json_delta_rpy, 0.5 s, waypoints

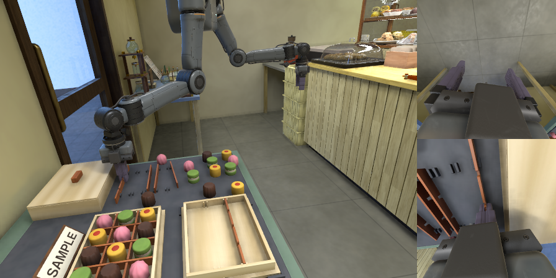R -190 -583 944, 0 0 -100, -97 -25 0, 3. L 541 286 1037, 0 0 -100, 0 -100 0, 94. Base. Camera 231 -1260 1369, -16 91 -39, 99 14 -8

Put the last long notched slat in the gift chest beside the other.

{"right": {"position": {"x": 11.1, "y": -7.7, "z": 47.4}, "rotation": {"roll": -0.1, "pitch": 0.0, "yaw": 0.0}, "grip": 0.00}, "base": {"forward": -0.1, "left": 0.0, "turn_left": 0.0}}
